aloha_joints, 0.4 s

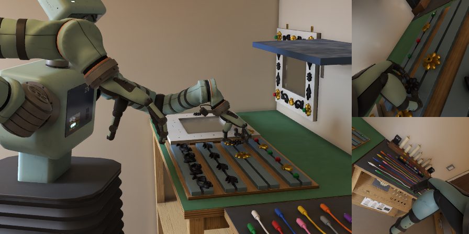R joints 56 133 -36 124 129 -60 41, 398 -394 263, 0 0 -100, 100 0 0, 81, tips 13 -10 103, 18 89 104, 3 90 105. L joints 37 55 -19 114 73 -100 70, 530 274 39, 0 0 -100, -100 4 0, 18, tips 14 -18 91, 14 -60 91, 5 -38 53. Torso joints 212. Base. Camera 638 -1148 495, -21 95 -24, 98 21 -3
[0.654, 0.955, -0.328, 1.995, 1.268, -1.747, 1.220, 0.22, 0.014, -0.018, 0.091, 0.014, -0.060, 0.091, 0.005, -0.038, 0.053, 0.979, 2.323, -0.633, 2.163, 2.258, -1.043, 0.713, 1.00, 0.013, -0.010, 0.103, 0.018, 0.089, 0.104, 0.003, 0.090, 0.105, 0.212, 0.000, 0.000, 0.000]

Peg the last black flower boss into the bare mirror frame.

[0.434, 1.144, -0.085, 2.106, 1.425, -1.678, 1.119, 0.03, 0.014, -0.026, 0.088, 0.015, -0.053, 0.089, 0.005, -0.038, 0.053, 0.982, 2.326, -0.633, 2.162, 2.263, -1.046, 0.711, 1.00, 0.013, -0.010, 0.103, 0.018, 0.089, 0.104, 0.003, 0.090, 0.105, 0.211, 0.000, 0.000, 0.000]
